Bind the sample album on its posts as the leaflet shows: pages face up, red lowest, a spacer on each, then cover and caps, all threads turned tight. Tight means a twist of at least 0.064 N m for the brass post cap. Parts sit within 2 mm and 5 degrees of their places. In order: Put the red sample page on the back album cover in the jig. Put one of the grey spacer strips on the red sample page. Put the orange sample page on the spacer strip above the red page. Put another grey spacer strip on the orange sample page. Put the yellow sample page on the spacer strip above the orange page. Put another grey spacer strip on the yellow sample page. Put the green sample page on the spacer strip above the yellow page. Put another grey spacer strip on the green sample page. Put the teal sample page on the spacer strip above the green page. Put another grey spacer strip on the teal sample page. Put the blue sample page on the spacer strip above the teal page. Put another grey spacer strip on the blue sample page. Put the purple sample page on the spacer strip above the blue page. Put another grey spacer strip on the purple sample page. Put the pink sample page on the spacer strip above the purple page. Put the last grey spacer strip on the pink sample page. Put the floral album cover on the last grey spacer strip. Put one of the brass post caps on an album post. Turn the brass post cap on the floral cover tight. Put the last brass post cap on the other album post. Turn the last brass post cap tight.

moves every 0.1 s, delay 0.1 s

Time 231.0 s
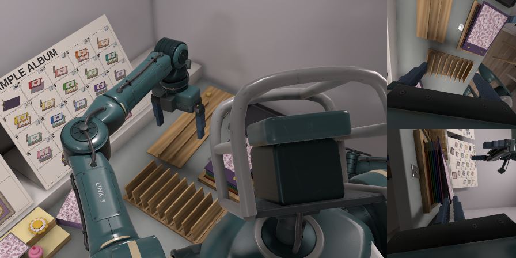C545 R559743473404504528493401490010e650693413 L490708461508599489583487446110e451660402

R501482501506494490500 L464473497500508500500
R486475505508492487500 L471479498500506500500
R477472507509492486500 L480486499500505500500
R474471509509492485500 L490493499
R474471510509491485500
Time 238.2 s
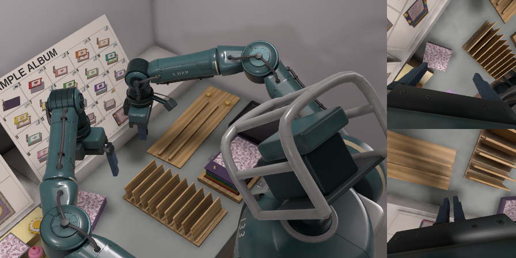C545 R469739485500600500490500400014e543668477 L442723437513599494598487487110e447681368

R524492530500486500500
R531490537500483500500
R534490541500482500500
R534491540500481500500e531506517
R535492540501481500500e531508516
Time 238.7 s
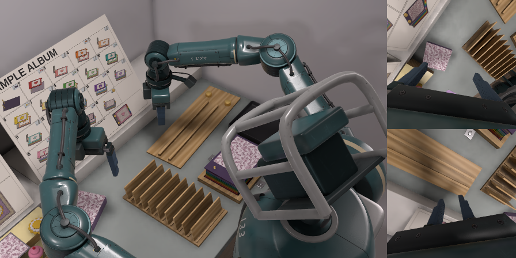C545 R482735501500600500515500401034e555668484 L442723437513599494598487487110e447681368

R537496539501482500500e530507513
R539500537501482500500e530506511
R540503535500482500500e530506509
R542507533500483500500
R543511530501485499500
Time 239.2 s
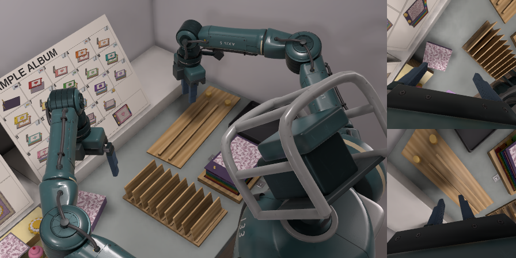C545 R503733521499600500548500412034e572672491 L442723437513599494598487488110e447681368

R544515527501486499500
R543519525500486500500
R541523522500487500500
R535524519501489500500e525517503
R524524512501493500500e516516503
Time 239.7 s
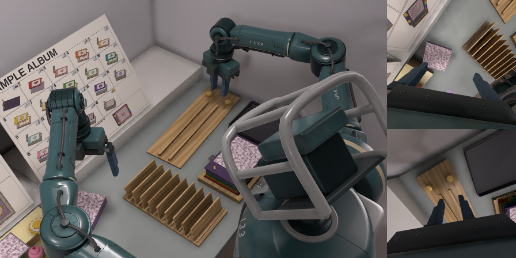C545 R526742535500600500569500428034e589679494 L442723437513599494598487487110e447681368

R512520506500497500500
R503511502
R501504501
hold
R500500500
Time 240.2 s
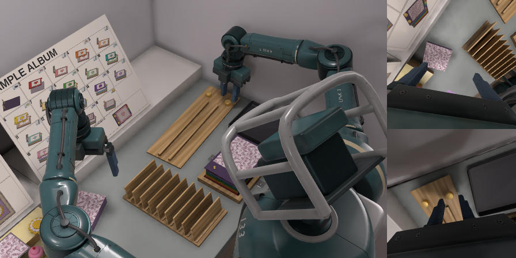C545 R533750538500600500574500433034e593684495 L442723437513599494598487488110e447681368

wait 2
R496507500
R493514500
R495518500
R498516500
R500510500
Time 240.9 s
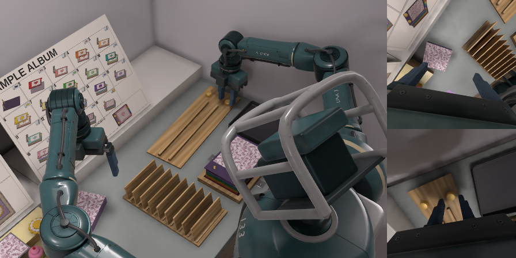C545 R531756538500600500574500433034e591686495 L442723437513599494598487487110e447681368

hold
R500500500
R500500500500500500482
hold
hold
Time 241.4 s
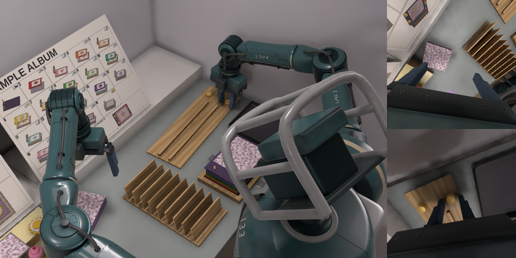C545 R531758538500600500574500433030e591686496 L442723437513599494598487487110e447681368

hold
hold
hold
R500500500500500500493
R500500500500500500504
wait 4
R500488500
R499476499500499500500
R496464491500496500500
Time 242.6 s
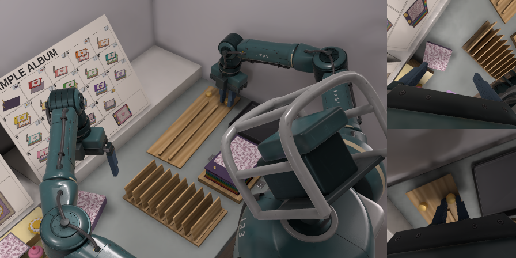C545 R531754539500600500574500433021e591686495 L442723437513599494598487488110e447681368

R493459482500492499500
R488463471500487499500
R484472462500484500500e502485497
R482478458500482500500
R482479458500481500500
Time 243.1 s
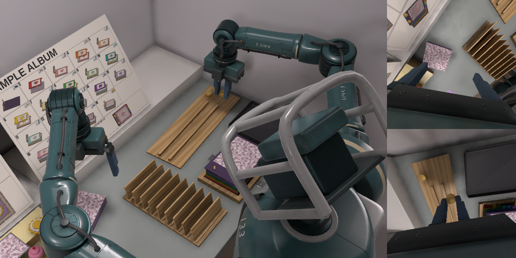C545 R524735522500600501588500453021e593677494 L442723437513599494598487487110e447681368

R484481457500481500500
R487484457500481500500
R491488457499481500500
R494492456499482500500e499492497
R499497455500482499500
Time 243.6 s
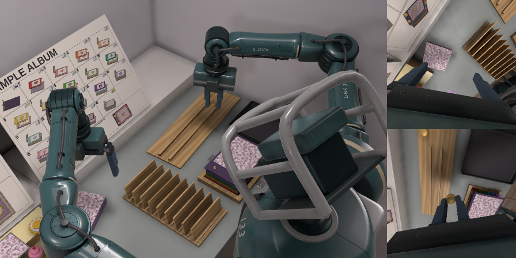C545 R517728502500600500599500483021e593674493 L442723437513599494598487488110e447681368

R503501455500481499500
R507506455499481500500
R511511455499482500500
R514514453500482500500
R516516453500481500500e503500500
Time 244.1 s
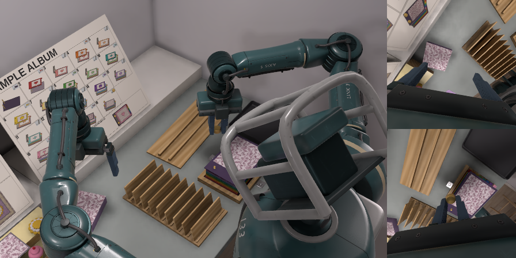C545 R521731477500600501598500517021e594673492 L442723437513599494598487487110e447681368

R516516454500482500500
R515516457499483500500
R512515467499487500500
R508512477499491499500
R504507489500495499500
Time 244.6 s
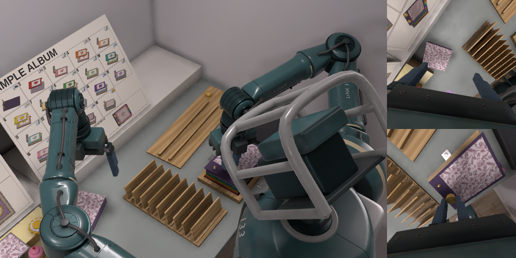C545 R528739456500600500589500545021e593674493 L442723437513599494598487488110e447681368

R501502496500498500500
R500500500
hold
hold
hold
R504503496
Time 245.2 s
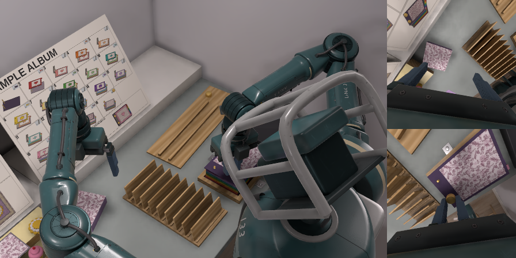C545 R528740454500600500588500548021e592674493 L442723437513599494598487487110e447681368

R508506492
R508508492
R505509495
R502509498
R500507499e499499500
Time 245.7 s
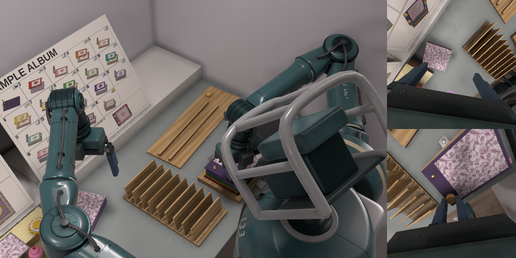C545 R531743451500600500588500548021e592675493 L442723437513599494598487488110e447681368

R500504500
hold
hold
hold
hold
R499500500500509500500
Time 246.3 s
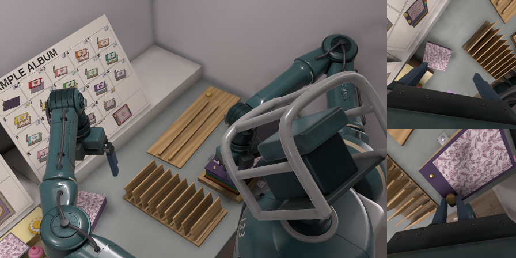C545 R531745451500600500588500548021e592675493 L442723437513599494598487488110e447681368

R499500500500517500500
R499500500500520500500
R499500500500520500500
R499500500500520500500
R499500500500519500500
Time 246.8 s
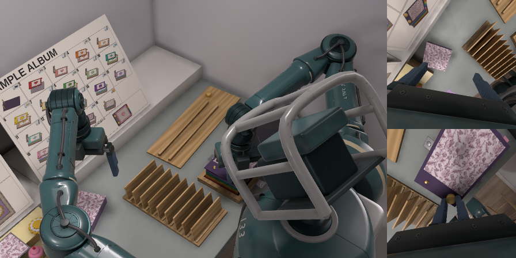C545 R531745451500600500598500519021e591675493 L442723437513599494598487487110e447681368

R499500500500519500500e499496499
R499500500500520500500
R499500500500520500500
R499500500500520501500
R499500500500520501500
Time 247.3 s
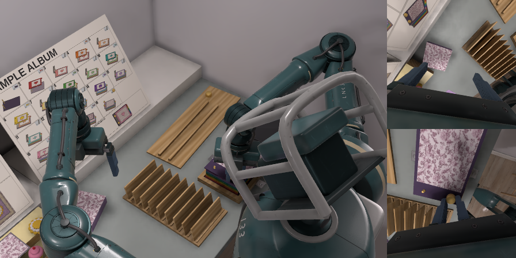C545 R530745451500600500598500478021e591673493 L442723437513599494598487488110e447681368

R499500501500519500500e499496499
R499500501499519500500
R499500500500520500500
R498500500500520500500
R498500501500519500500
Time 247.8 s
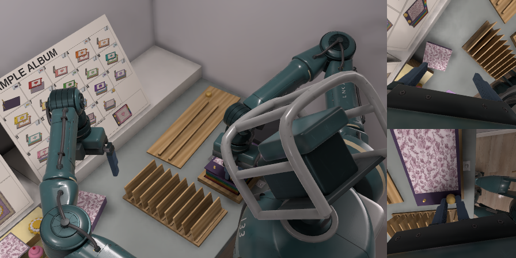C545 R530745451500600500585500448021e590672492 L442723437513599494598487487110e447681368

R499500501500520501500
R499500501500520501500e500496498
R499500501500520500500
R499500501500520500500
R499500501500520500500
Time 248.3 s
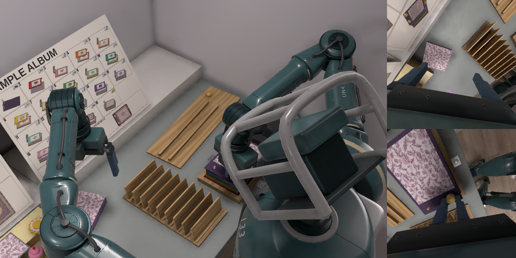C545 R529745451500600500557500418020e590671492 L442723437513599494598487487110e447681368

R499500501500519500500
R499500501500519500500
R499500501500520500500
R499500501500520501500
R499500501499520501500e502496498
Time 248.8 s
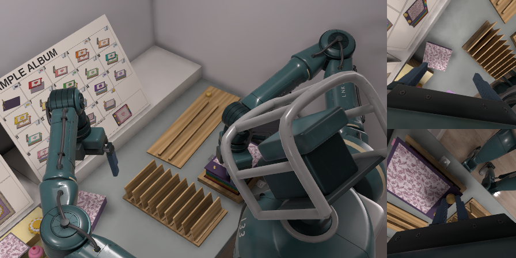C545 R529745452500600501527500404020e590671492 L442723437513599494598487488110e447681368

R499500501499520500500
R499500501500519500500
R500500502500519500500
R500500502500520500500
R500500502500520500500
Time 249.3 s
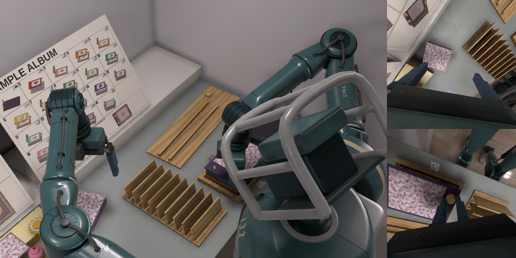C545 R529745452500600500491500400020e590670491 L442723437513599494598487488110e447681368

R500500501500520500500
R500500501500520500500
R500500501500519500500
R500500501500519500500e500495498
R500500501500520500500
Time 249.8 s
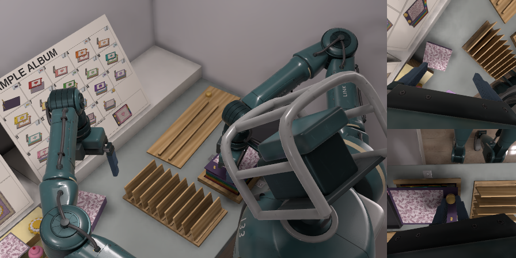C545 R529745453500600500456500410020e591669491 L442723437513599494598487487110e447681368

R500500501500520500500
R500500501500520501500
R500500501500520501500
R500500501500519500500
R500500501499519500500
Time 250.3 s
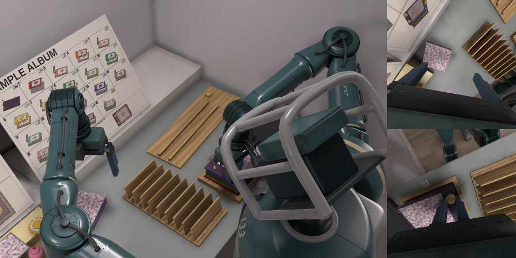C545 R530745453500600500424500436020e591668491 L442723437513599494598487487110e447681368

R500500501499520500500
R500500501500520500500e500495498
R500500501500520500500
R501500501500520500500e503506502
R501500501500520501500
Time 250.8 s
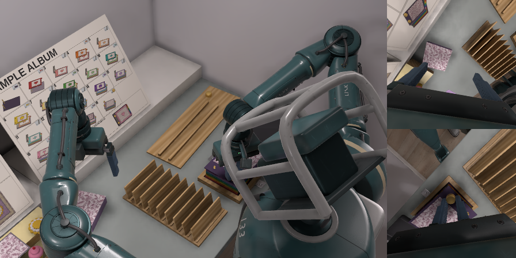C545 R530745454500600500407500464020e592667490 L442723437513599494598487487110e447681368

R501500501500519501500
R500500501500518500500
R500500501500511500500
R500500500500504500500
hold
